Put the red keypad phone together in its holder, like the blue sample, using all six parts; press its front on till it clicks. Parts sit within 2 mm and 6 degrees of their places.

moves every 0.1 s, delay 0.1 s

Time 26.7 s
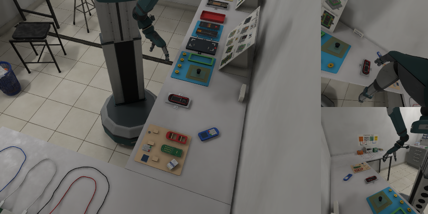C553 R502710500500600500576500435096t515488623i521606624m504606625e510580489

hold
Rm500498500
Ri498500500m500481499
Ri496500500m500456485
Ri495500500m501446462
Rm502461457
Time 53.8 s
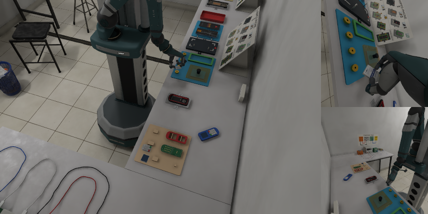C553 R531751515510593465597498523017t516524606i517569608m506544567e484614528

B551499494
B558499495
B564499497
B569499499
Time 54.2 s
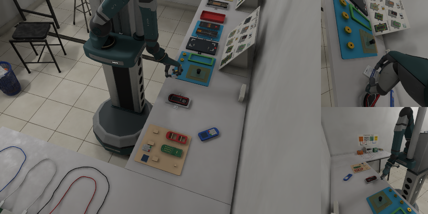C553 R524751494509593465598498522017t516524606i517569608m506544567e477614509

B571499499
R500500500 B572499499
B571499500
B569499501
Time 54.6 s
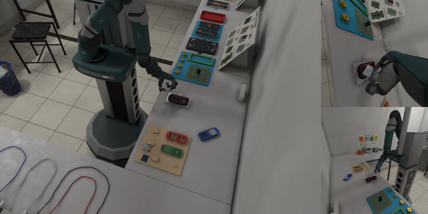C553 R514751466509593465598498522017t516524606i517569608m506544567e468614482

B564499502
B558499502
B550500502
B541500502
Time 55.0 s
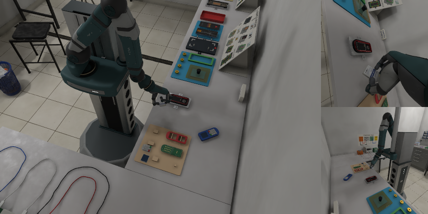C553 R506751442509593465598498522017t516524606i517569608m506544567e460614456

B531500501
B521500500
hold
hold
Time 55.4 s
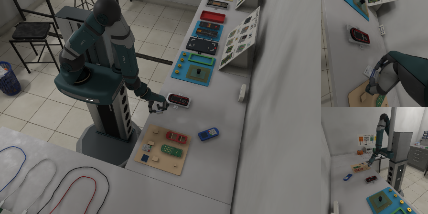C553 R503751431510593465598498522017t516524606i517569608m506544567e455614444

hold
hold
hold
hold
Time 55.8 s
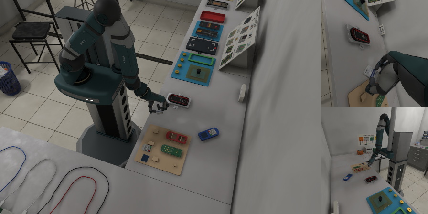C553 R503751431509593465598498522017t516524606i517569608m506544567e455614443

hold
R507500511501498500500
R514500522502496500500
R518500528503495500500
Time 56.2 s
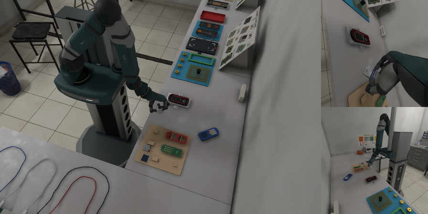C553 R504751434510594466597498524017t516524606i517569608m506544567e456615444

R516500526503496500500
R510500517
R504499508501499500500
hold
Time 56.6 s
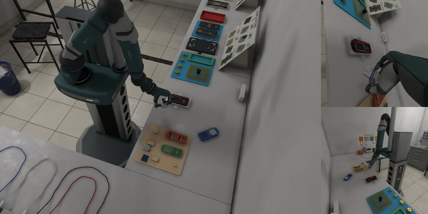C553 R510751442511595470596498528017t516524606i517569608m506544567e457615449

hold
R502513495500501501500
R505525489500503501500
R506532487500503501500
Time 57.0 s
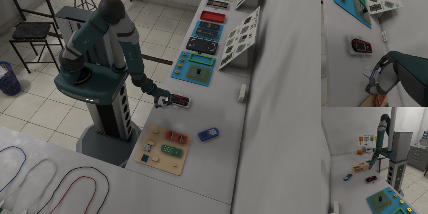C553 R510755441510595470596499527017t516524606i517569608m506544567e459616449

R504529490500502501500
R501524495
R500519498
R500514500
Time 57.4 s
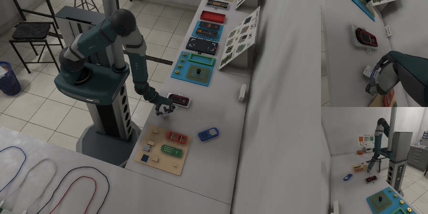C553 R512766438508595469597500525017t516524606i517569608m506544567e468626445

R500510500
R500507500
R500505500
R500502500
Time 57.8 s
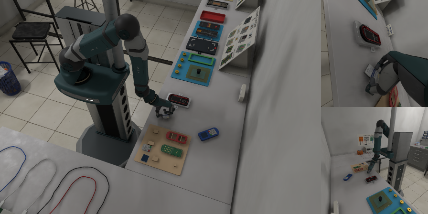C553 R512770438508595469597500525017t516524606i517569608m506544567e471631445

hold
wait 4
R500500499
hold
hold
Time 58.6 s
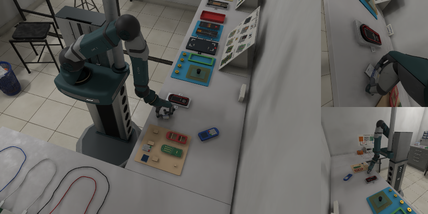C553 R512770438508595469597500525017t516524606i517569608m506544567e471632445

hold
Ri500498500
Rt499500500i500499500
Rt500498500i500502500
Rt500497500i500503499
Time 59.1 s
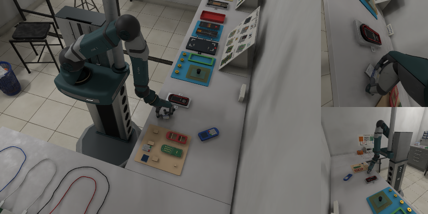C553 R512770438508595469597500525017t516524606i517569608m506544567e472632445

Rt500498500i499504500m500500502
Ri500502500m500500504
Ri500501500m500500505
Rt501500500m500500504
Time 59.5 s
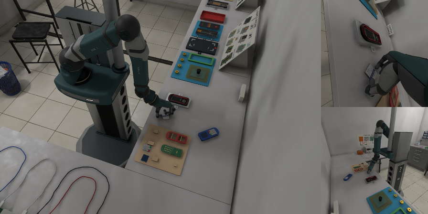C553 R512770438508595469597500525021t516521606i517572608m506543570e471632445

hold
hold
R499486500t499492503i499508502m500500501
R499472500
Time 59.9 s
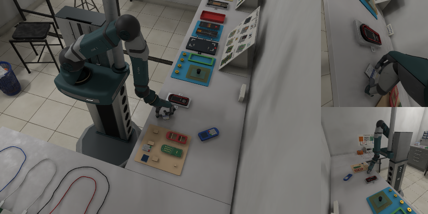C553 R512770438508595469597500525022t517521606i517573608m506543573e471632445

R499457500500501500500i499506502
R499451497501502500500t499498501
R495454484501506500500
R489465469502511500500
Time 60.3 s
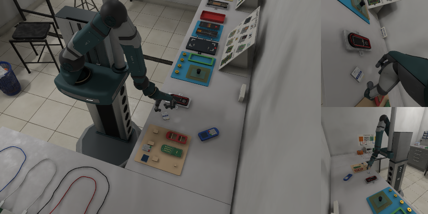C553 R512752437508595470597499523033t515514609i515580610m506543574e460618446

R486480457503515500500
R484492451503517500500
R483498449503518500500
R482498447503519499500
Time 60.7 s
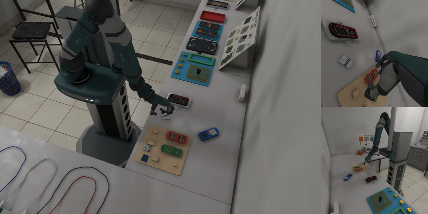C553 R505745418501596473600498499033t515514610i515580611m506543574e448610438

R482498446503519499500
R482498445503519499500
R481499445503519499500
R480499444503518499500
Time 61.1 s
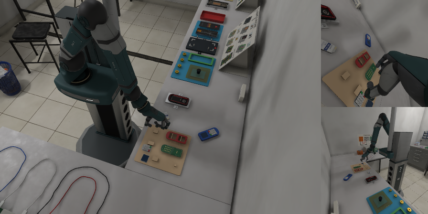C553 R498744397497598479596497472033t515514610i515580611m506543574e444610429

R480499443503518499500
R480499443503518498500
R479499443502518498500
R478498442502518498500
